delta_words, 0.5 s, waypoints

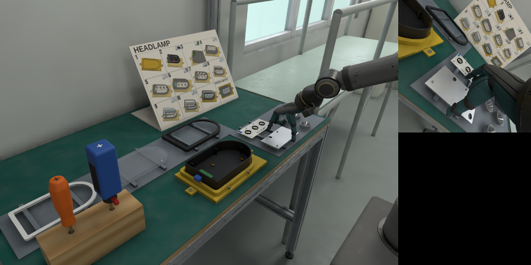R 266 470 803, 0 100 0, -73 0 69, 53, tips 12 -5 104, 13 84 106, 6 36 62. Base. Camera 507, 0 51 86, 100 -1 0

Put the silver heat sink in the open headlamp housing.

R right 1 down 18 away 2 tipaway 0 close 1t500500500i500500500m500500500 B500500500
